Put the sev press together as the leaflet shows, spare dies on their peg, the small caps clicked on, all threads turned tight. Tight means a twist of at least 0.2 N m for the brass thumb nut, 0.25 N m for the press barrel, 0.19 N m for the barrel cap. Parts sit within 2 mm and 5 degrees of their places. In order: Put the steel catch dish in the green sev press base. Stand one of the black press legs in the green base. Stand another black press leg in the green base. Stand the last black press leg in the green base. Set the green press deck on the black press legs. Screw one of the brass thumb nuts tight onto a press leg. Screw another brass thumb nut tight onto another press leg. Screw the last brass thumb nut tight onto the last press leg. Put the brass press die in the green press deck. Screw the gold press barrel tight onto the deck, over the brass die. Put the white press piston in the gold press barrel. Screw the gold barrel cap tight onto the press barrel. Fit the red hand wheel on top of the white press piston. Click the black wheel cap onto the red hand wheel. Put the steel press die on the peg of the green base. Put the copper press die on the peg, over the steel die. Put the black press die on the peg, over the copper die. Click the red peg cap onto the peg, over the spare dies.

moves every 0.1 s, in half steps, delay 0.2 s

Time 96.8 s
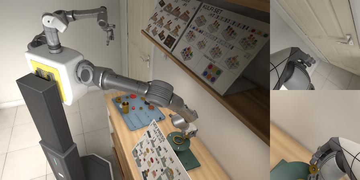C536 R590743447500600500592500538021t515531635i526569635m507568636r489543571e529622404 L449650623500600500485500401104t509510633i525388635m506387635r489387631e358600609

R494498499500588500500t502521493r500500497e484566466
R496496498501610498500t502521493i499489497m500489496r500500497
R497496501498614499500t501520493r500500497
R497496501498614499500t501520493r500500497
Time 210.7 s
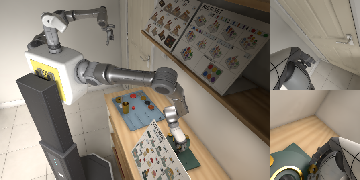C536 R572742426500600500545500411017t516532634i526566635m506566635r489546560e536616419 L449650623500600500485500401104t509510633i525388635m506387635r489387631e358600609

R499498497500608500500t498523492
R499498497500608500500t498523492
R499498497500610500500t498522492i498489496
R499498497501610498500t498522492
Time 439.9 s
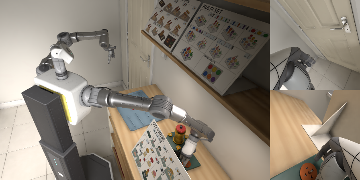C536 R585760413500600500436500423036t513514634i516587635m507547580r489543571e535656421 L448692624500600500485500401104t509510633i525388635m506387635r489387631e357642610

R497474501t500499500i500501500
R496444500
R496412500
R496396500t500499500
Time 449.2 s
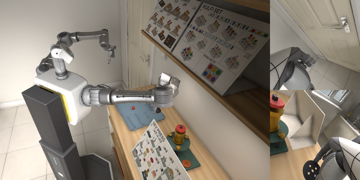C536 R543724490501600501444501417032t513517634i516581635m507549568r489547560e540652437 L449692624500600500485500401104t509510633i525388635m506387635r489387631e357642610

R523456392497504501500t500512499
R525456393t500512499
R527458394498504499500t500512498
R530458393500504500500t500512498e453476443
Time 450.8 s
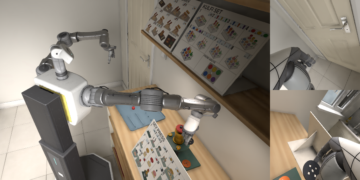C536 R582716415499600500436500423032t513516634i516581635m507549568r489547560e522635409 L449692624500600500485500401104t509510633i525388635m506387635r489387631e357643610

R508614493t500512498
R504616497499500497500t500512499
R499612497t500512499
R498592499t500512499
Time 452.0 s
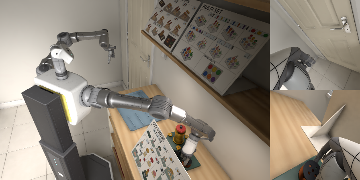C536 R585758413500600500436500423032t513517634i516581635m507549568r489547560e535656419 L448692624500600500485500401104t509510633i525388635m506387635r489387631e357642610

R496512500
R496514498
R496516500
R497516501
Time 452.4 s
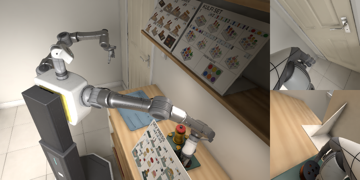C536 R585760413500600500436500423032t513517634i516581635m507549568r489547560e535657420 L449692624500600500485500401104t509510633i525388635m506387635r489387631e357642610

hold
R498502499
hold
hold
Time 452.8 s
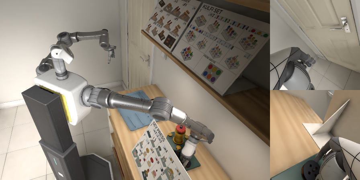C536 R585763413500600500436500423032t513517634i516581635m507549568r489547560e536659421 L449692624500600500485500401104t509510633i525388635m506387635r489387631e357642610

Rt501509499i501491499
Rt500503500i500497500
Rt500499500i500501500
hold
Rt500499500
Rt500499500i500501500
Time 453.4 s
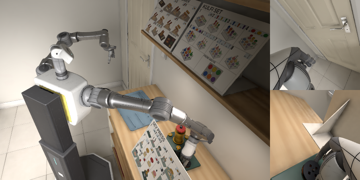C536 R585763413500600500436500423034t513516634i516583636m507549568r489547560e536659421 L449692624500600500485500401104t509510633i525388635m506387635r489387631e357642610

Rt499497500i500503500
Ri500504500m500500501r500499501
Rt500499500m500499506r500498505
Rt500501500m500498508r500499506
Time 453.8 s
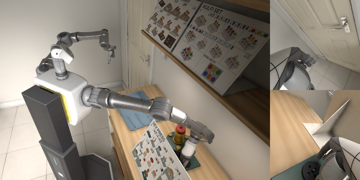C536 R585763413500600500436500423037t512513634i516585636m507549568r489547560e536659421 L449692624500600500485500401104t509510633i525388635m506387635r489387631e357642610

Rt500502500m500498508r500499506
R496494498m500500506r500499506
R496488498m500500504
R498480499r500499503
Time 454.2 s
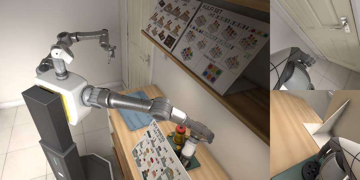C536 R585763413500600500436500423036t513514634i516587636m507547576r489545567e536659421 L449692624500600500485500401104t509510633i525388635m506387635r489387631e357642610

R497476501m500500502
R496482500
hold
hold
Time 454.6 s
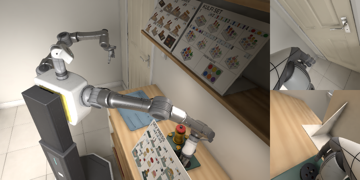C536 R585760413500600500436500423036t513514634i516587636m507547580r489543571e535657420 L448692624500600500485500401104t509510633i525388635m506387635r489387631e357642610

R498498499
hold
Rt500497500i501504500m500500504
Rt498490501i504512501m499502522
Rt497482500i507520500m498524544
Rt497480499i506519500m499558548
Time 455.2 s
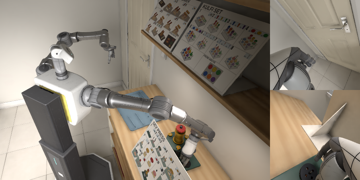C536 R585759413500600500436500423037t513514634i516588636m507547581r489543571e535656420 L449692624500600500485500401104t509510633i525388635m506387635r489387631e357642610

Rt498485498i506510499m501560530
Ri503506499m502537510
Rm501516500
hold
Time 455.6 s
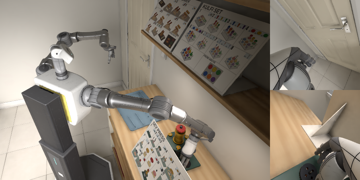C536 R585759413500600500436500423094t509492634i524609635m505596635r489543571e535656420 L449692624500600500485500401104t509510633i525388635m506387635r489387631e357642610

R498492499t500503501i500496501m500499500
R498470499t501506501i500493501m500493500
R497442501t501509501i500490501m500489500
R496412500t502510500i501490500m500489500
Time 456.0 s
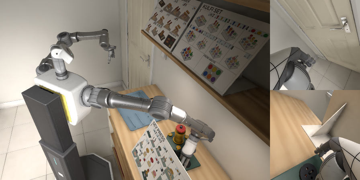C536 R585759413500600500436500423103t509490633i525611635m507611636r489543571e535656420 L449692624500600500485500401104t509510633i525388635m506387635r489387631e357642610

R496394500t502509500i501491500m500489500
R495382502t502509500i500491500m500489500
R492382507t502509500i500491500m500489500
R489382512t502510500i500491500m500489500
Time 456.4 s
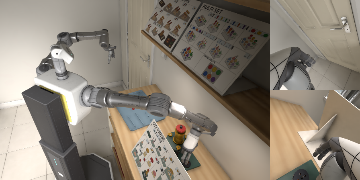C536 R585743413501600500436500423079t511502634i526598636m506597636r489543571e531647416 L449692624500600500485500401104t509510633i525388635m506387635r489387631e357642610

R486384518499502502500t502510500i500491500m500489500
R478388529499504502500t502510500i500491499m500494499e478478482
R468398542t502510500m500494499
R455424562t501508500i500494500m500496500
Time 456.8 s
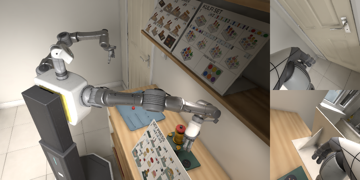C536 R584719415501600500436500423055t513514634i526587636m506583636r489543571e524637411 L449692624500600500485500401104t509510633i525388635m506387635r489387631e357642610

R441454580500502500500t500503500i500495500
R435486592502504501500t500499500i500499500m501500500
R435506597501504503500t500505499i500498499m500497499r500500499
R434522598t500501500i500499500m501500500r500500501
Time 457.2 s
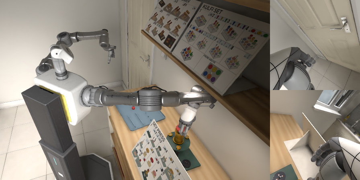C536 R575704427501600500435500424037t514524634i526578636m506577635r489543571e520633407 L448692624500600500485500401104t509510633i525388635m506387635r489387631e357642610

R434528598501502503500t500502500m500499500r500500501
R435530597501504503500t500505499i500497500m500498500r500500499
R435532597t500499500i500500501m500501500r500501500
R435534597504504502500t500499500i500501500r500501500
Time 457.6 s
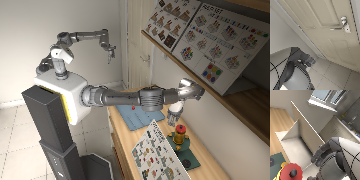C536 R563707447501600499433500426035t514525634i526577635m507576635r489543572e522635410 L449692624500600500485500401104t509510633i525388635m506387635r489387631e357642610

R435536597i500501500r500500501
R436536595502504501500
R436538595
R435540597501504503500
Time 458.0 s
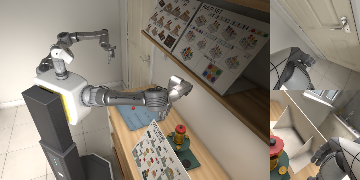C536 R550714466501600499432500427035t514526634i526577635m507577635r489544571e529641416 L449692624500600500485500401104t509510633i525388635m506387635r489387631e357642610

R435540597e541548572
R436540595504504502500e537548579
R436538595
R436540595502504501500
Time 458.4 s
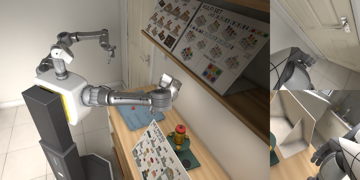C536 R538722486501600499430499429035t514525634i526576635m507577635r489544572e537650428 L449692624500600500485500401104t509510633i525388635m506387635r489387631e357642609

R436540595
R436540595
R436540595502502501500
R436540595
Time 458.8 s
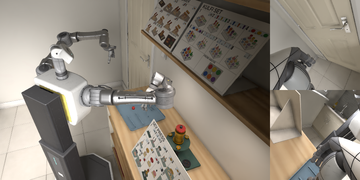C536 R526730505501600499429500430035t514525634i526576635m507577635r489544572e543661445 L448692624500600500485500401104t509510633i525388635m506387635r489387631e357642609

R434540594502502501500
R435542592502502501500
R438544591
R439554588503502499500
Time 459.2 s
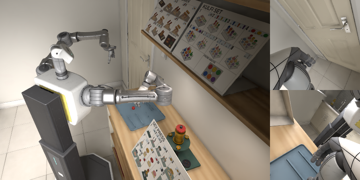C536 R514738524500600499428500431035t514525634i526576635m507577635r489544572e545672465 L449692624500600500485500401104t509510633i525388635m506387635r489387631e357642609

R446562575
R463564548
R482558522e486530535
R493536505
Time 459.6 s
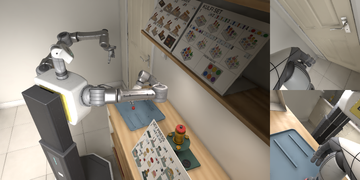C536 R502749542501600499427500432035t514525634i526576635m507577635r489544572e541682484 L448692624500600500485500401104t509510633i525388635m506387635r489387631e357642609

R496512500
hold
hold
hold
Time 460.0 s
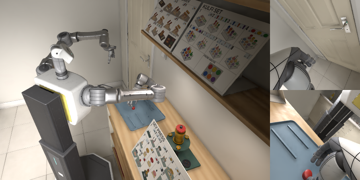C536 R500757545500600500427500432035t514525634i526576635m507577635r489544572e540686488 L449692624500600500485500401104t509510633i525388635m506387635r489387631e357642609

hold
R496518500
R496536500
R496542500
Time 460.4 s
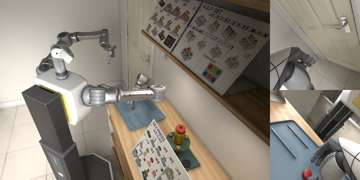C536 R500757545500600500427500432035t514525634i526576635m507577635r489544572e540686488 L448692624500600500485500401104t509510633i525388635m506387635r489387631e357642609

R496532498
R496518498
hold
hold
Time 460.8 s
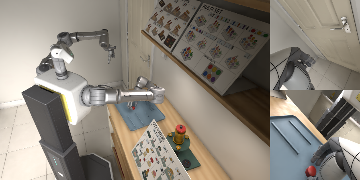C536 R500765545500600500427500432035t514525634i526576635m507577635r489544572e538690489 L448692624500600500485500401104t509510633i525388635m506387635r489387631e357642609

hold
Rt500503500i500496500m500497500
Rt501504500i500495500m500495500
Ri500495500
Rt500503500i500495500m500495500
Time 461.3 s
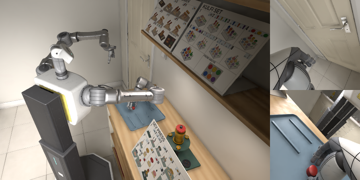C536 R500766545500600500427500432034t515526634i526576635m507576635r489544572e538691489 L448692624500600500485500401104t509510633i525388635m506387635r489387631e357642609

Rt500503500i500495500m500495500
Ri500495500m500495500
Rt500503500i500495500m500495500
Rt500499500i500497500m499500500
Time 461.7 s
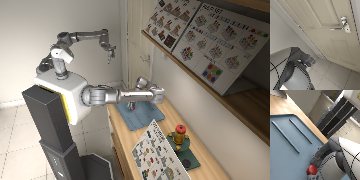C536 R500766545500600500427500432023t515530634i526569635m507570635r489544572e538691489 L448692624500600500485500401104t509510633i525388635m506387635r489387631e357642609

Rt501510497i499496498m499496498r500500499
Rt502521494i498492497m499492496r500500497
Rt502525492i498490496m500489495
Rt501518495i498491497m500491497r500500497
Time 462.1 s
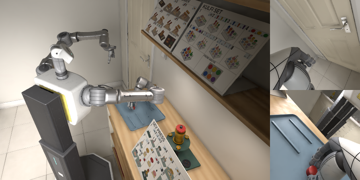C536 R500766545500600500427500432020t515530634i526566636m506568635r489543571e538691489 L448692624500600500485500401104t509510633i525388635m506387635r489387631e357642609

R498484499t501517495i498490497r500500497
R498458499t501518495r500500497
R507434483t501518495i499490497m500491496r500500497
R523422458t501518495r500500497
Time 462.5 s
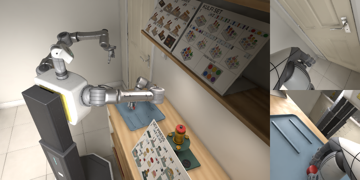C536 R500765545500600500427500432018t516532634i525566635m507567635r489544567e538690489 L448692624500600500485500401104t509510633i525388635m506387635r489387631e357642609

R539424432t501521493i498489496m500489495r500501497
R550436415499498502500t502524492i498488496m499488495r500501497
R554446407t502526490i498487495m499487494
R555452405t502526490r500501498
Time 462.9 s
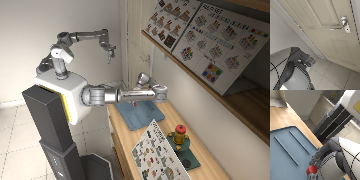C536 R504751538501600501427501432018t516532634i526566635m507567635r489544564e542681480 L448692624500600500485500401104t509510633i525388635m506387635r489387631e357642609

R554454407498498499500t502526490i497487495
R555454405498496499500t502526490r500501499
R555454405497496501500t502526490r499501499
R556454403497496501500t502525490
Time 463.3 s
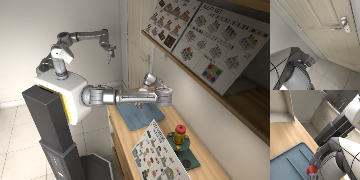C536 R516740519500600501428501431017t516533634i526565635m507567635r489545561e545670459 L449692624500600500485500401104t509510633i525388635m506387635r489387631e357642609

R555454405t502525491
R556452403498496499500t502525491
R555452405498496499500t502525491
R555454405498496499500t502526490
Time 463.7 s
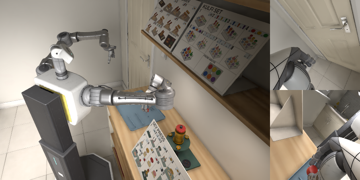C536 R527731499500600501430500429017t516533633i526566635m507567635r488546560e542659440 L449692624500600500485500401104t509510633i525388635m506387635r489387631e357642609

R555456405498496499500t502526490
R556456403498496499500t502526491
R556456403498496499500t502526491
R556456403498496499500t502526491
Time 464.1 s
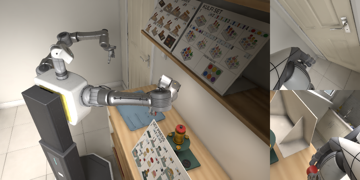C536 R539722480500600501432501427017t516533633i526566635m507567635r488546560e535647424 L448692624500600500485500401104t509510633i525388635m506387635r489387631e357642609

R558456404498496499500t502526490
R558458404498496499500t502526490
R560460405498496499500t502526490e472480472
R561462403498496499500t501526490
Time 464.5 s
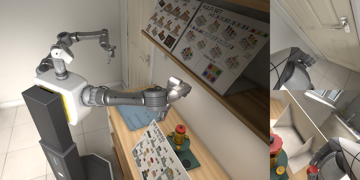C536 R551713461500600501434500425017t516533634i526565635m507567635r488546560e526638413 L448692624500600500485500401104t509510633i525388635m506387635r489387631e357642610

R561464403498494499500t501525490
R562466401t501525490
R564476405497496496500t501525491
R569488405497496496500t501525491
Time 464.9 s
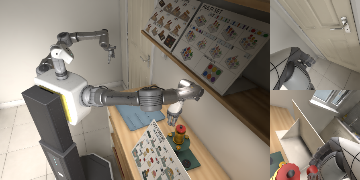C536 R564706441499600501436500423017t516533633i526566635m507567635r488546560e520633408 L449692624500600500485500401104t509510633i525388635m506387635r489387631e357643609

R565516412t501525491
R557552426499496497500t501526491
R544584444t501526491
R529604463t501526491
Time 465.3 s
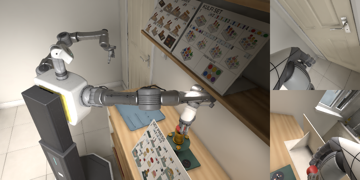C536 R578704422499600501438500422017t516533633i526565635m507567635r488546560e520633408 L448692624500600500485500401104t509510633i525388635m506387635r489387631e357643610

R515612476497498496500t501526491
R508616486t501526490
R502616492499498497500t501526490
R499616497t501526490
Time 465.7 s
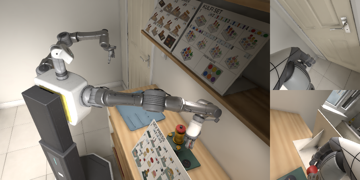C536 R585724414499600501439500421017t516533634i526565635m507567635r488546560e525639412 L449692624500600500485500401104t509510633i525388635m506387635r489387631e357643610

R496604498t501526490
R496582498t501526491
R496552498t501525491
Rt501525490
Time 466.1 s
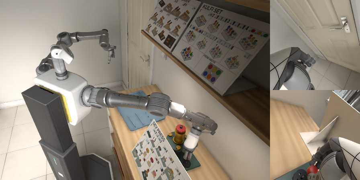C536 R586748413500600500440500420017t516533633i526565635m507567635r488546560e532649417 L449692624500600500485500401104t509510633i525388635m506387635r489387631e357643610

R496502500t501526490
Rt501526491
Rt501525491
Rt501525491
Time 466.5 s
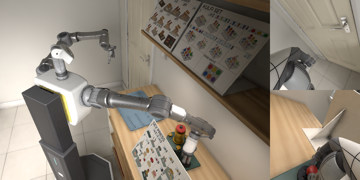C536 R586755413500600500440500420017t516533633i526565635m507567635r488546560e533653418 L449692624500600500485500401104t509510633i525388635m506387635r489387631e357643610

Rt501526491
R498502499t501526491
R497506501t501526491
R497510501t501526490
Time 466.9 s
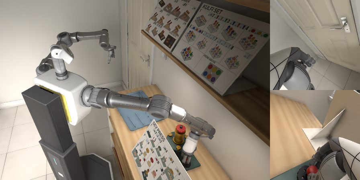C536 R586755413500600500440500420017t516533633i526565635m507567635r488546560e533653418 L449692624500600500485500401104t509510633i525388635m506387635r489387631e357643609

R496512498t500526490
R496512498t500526490
R496512498t500526490
Rt500525491
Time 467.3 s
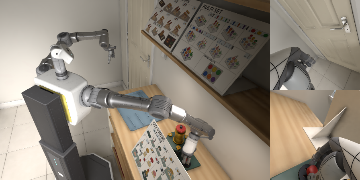C536 R586757413500600500440500420017t516533634i526565635m507567635r488546560e534655419 L449692624500600500485500401104t509510633i525388635m506387635r489387631e357643609

Rt500525491
Rt500525491
Rt500526491
Rt500526491
R497500501t500526490
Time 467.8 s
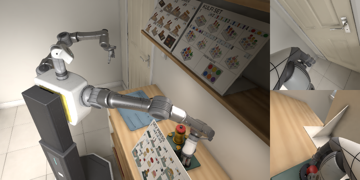C536 R586759413500600500440500420017t516533634i526565635m507567635r488546560e534656419 L448692624500600500485500401104t509510633i525388635m506387635r489387631e357643610

R497504501t500526490
R498506499t500526490
R498506499t500526491
R496508498t500525491
R496508498t500525491
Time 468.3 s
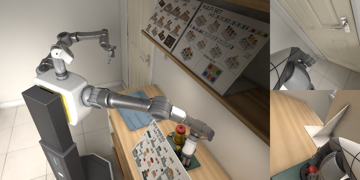C536 R586760413500600500440500420017t516533634i526565635m507567635r488546560e535656419 L449692624500600500485500401104t509510633i525388635m506387635r489387631e357643609

R498510499t500526491i498488496
Rt500526491
Rt500526491
Rt500526490
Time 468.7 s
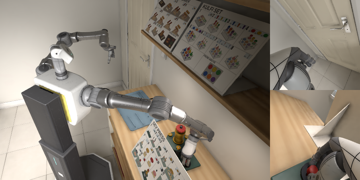C536 R586761413501600500440500420017t516533634i526565635m507567635r488546560e535657420 L448692624500600500485500401104t509510633i525388635m506387635r489387631e357642609

Rt500526490
R498504499t500526490
R498496499t500526490
R498490499t500526491
R498490499t500526491
Rt500526491
